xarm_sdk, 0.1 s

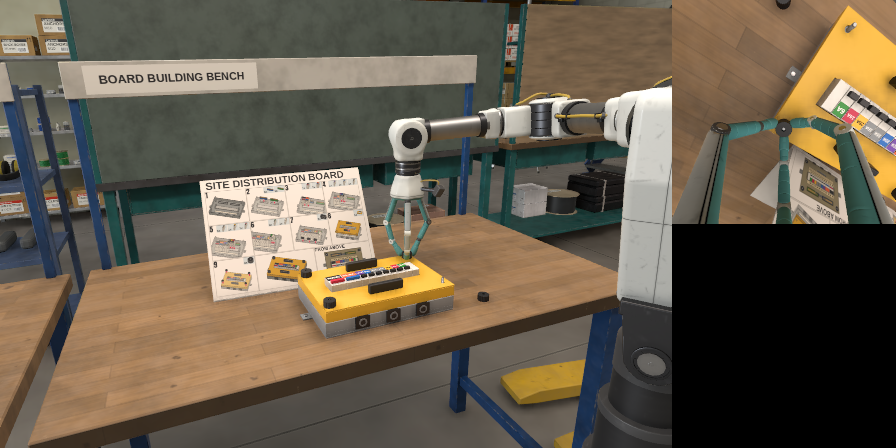R 544 -191 75, 0 0 -100, 45 89 0, 20, tips 0 -17 199, 14 9 199, -13 8 199. Base. Camera -21 723 497, 63 -72 -30, -76 -65 -3
arm.set_servo_cartesian([543.6, -190.9, 74.7, -180.0, -0.2, 153.5])
arm.set_gripper_position(97)
arm.move_thumb(0.0, -16.8, 199.5)
arm.move_index(14.4, 8.7, 199.2)
arm.move_middle(-13.4, 7.8, 199.4)
base.move(0.0, 0.0, 0.0)

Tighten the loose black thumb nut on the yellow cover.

arm.set_servo_cartesian([543.9, -190.8, 75.4, -180.0, -0.3, 164.1])
arm.set_gripper_position(102)
arm.move_thumb(0.0, -17.8, 199.5)
arm.move_index(15.4, 8.7, 199.1)
arm.move_middle(-14.4, 8.3, 199.4)
base.move(0.0, 0.1, 0.0)
